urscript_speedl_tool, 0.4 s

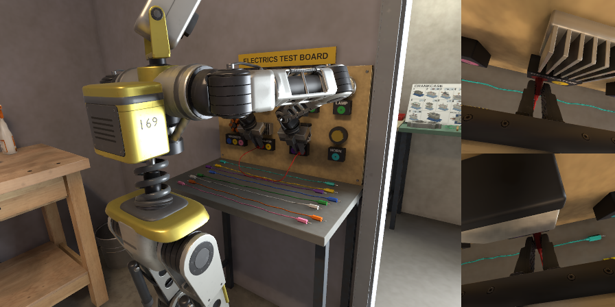R 262 340 1096, 34 83 44, 79 0 -62, 13. L 109 340 1217, 34 83 44, 79 0 -61, 13. Base. Camera 461, -2 29 96, 100 5 0

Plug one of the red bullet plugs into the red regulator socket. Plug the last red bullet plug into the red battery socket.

speedl(in_tool([-0.018, 0.001, -0.013, 0.00, 0.00, 0.00]), a=5) # right
rq_move(254) # right
speedl(in_tool([-0.018, 0.000, -0.012, 0.02, 0.00, -0.01]), a=5) # left
rq_move(255) # left
set_base([0.003, 0.000, 0.000])
